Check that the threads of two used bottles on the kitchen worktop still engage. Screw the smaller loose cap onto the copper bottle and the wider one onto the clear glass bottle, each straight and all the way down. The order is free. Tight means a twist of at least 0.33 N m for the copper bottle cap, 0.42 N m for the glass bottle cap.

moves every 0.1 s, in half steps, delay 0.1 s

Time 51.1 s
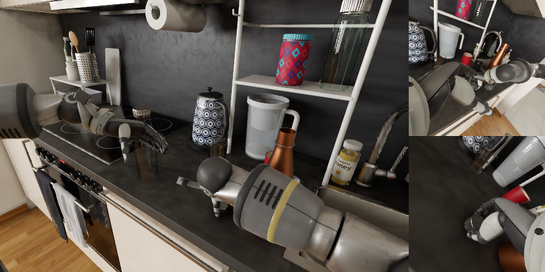C526 R512607356500600500540500592029t513519604i518561606m503561605r490554602l477556592e559562278 L468561351555550433423500437079t513506604i518415605m503415606r489415602l477416588e360537323

R500482500t504536484i499475491m501486495
R500466500t505538483 L500502500m500499500l499499499
R500446498t505540481i498472490m501483495r500497500l500497500 L502504500495498497500
R497430496e507472507 L506508497491494493500t500501500i500499500r500499500
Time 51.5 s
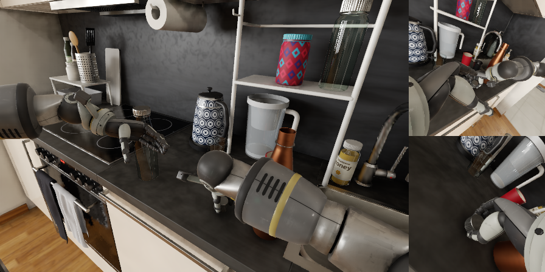C526 R512602356500600500540500592029t512519604i519561606m503560605r490554602l477555592e560560278 L468562351555550433423500437079t513506604i518415605m503415606r489415602l477417588e360537323

R497412496e506464511 L511510494486490488500
R495404495e504456514 L517514491484488484500t500501500m500499500r500498500l500496498
R495400493e504450514 L527518494481486481500e505508503
R495404491 L536522495481482479500t500501500i500499500m500498500e509516509
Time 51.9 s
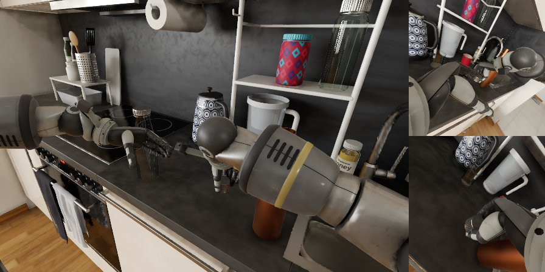C526 R511581355500600500540500591029t515518604i513561605m501559606r490551602l477552592e562549281 L472564349566534433429500430081t513508604i518414605m503414606r489413602l477415588e360539323

R495420493t500540482m503485495e504444514 L538520497483482482500e512526510
R497436494500502500500e505440509 L538520497488484488500e513542506
R497442494e503450506 L540518496490486489500e516560502
R499436492t500539483i504473491m502485494e501456504 L550518495490486487500t500501500r501499500l500499500e524574501
